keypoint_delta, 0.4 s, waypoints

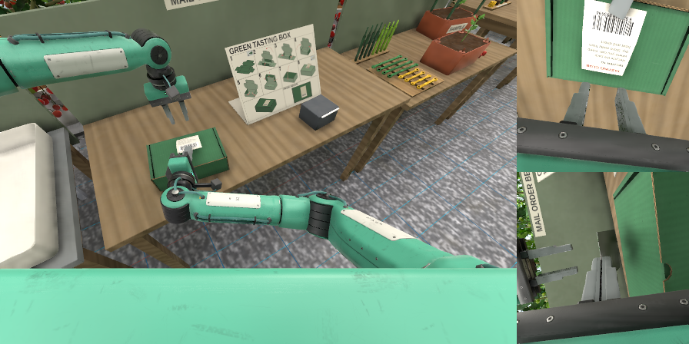R -218 501 428, -11 17 98, 5 98 -17, 0. L -252 449 521, 1 100 0, -93 1 -37, 33. Base. Head 0 55. Camera 640, 0 82 57, 100 0 0

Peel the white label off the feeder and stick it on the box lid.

R500505501499505499498496501 L499509500 B500500500
